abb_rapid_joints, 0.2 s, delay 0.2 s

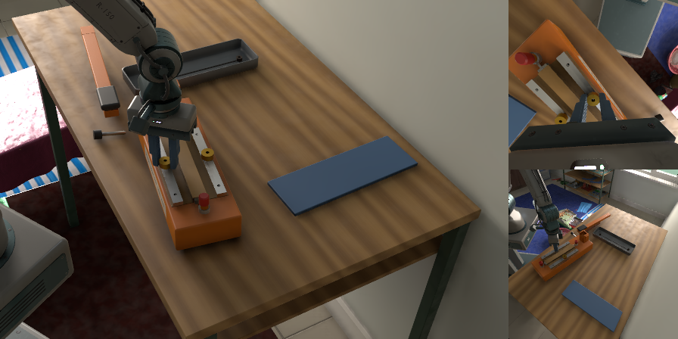R joints -6 18 -36 130 17 36 119, 391 -172 86, 0 0 -100, -32 95 0, 22. Torso joints 449. Base. Camera -327 -757 909, 64 36 -68, 52 -86 4
MoveAbsJ [-6.1,18.4,-35.9,129.9,17.2,35.7,118.9], vmax, fine, tool0;
g_MoveTo 22.1;
Set_torso [449.1];
Set_base [0.0,0.0,0.0];

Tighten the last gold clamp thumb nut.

MoveAbsJ [-10.7,19.5,-41.1,130.1,20.0,36.0,136.4], vmax, fine, tool0;
g_MoveTo 0.2;
